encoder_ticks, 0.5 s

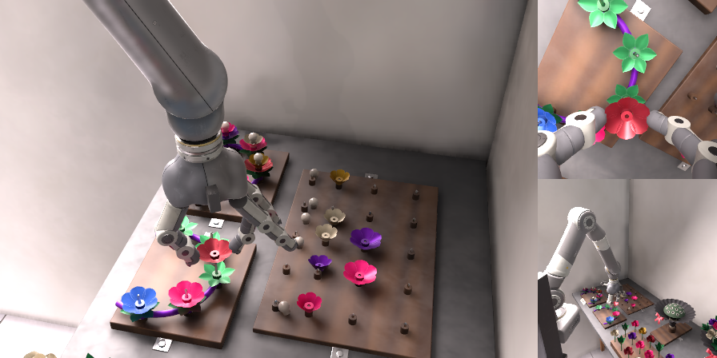R joints 46 25 17 127 -22 31 -10, 434 -213 900, 5 -1 -100, 96 -27 5, 43, tips 0 -35 176, 30 101 174, 0 32 178, -30 107 171. Torso joints 775. Base. Camera 125 -850 1565, 43 67 -61, 84 -54 0
2568,2327,2244,3496,1801,2405,1929,43,0,-35,176,30,101,174,0,32,178,-30,107,171,775,0,0,2048

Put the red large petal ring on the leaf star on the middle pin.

2559,2342,2236,3493,1796,2394,1939,29,0,-29,175,30,101,174,0,23,175,-30,107,171,775,0,0,2048
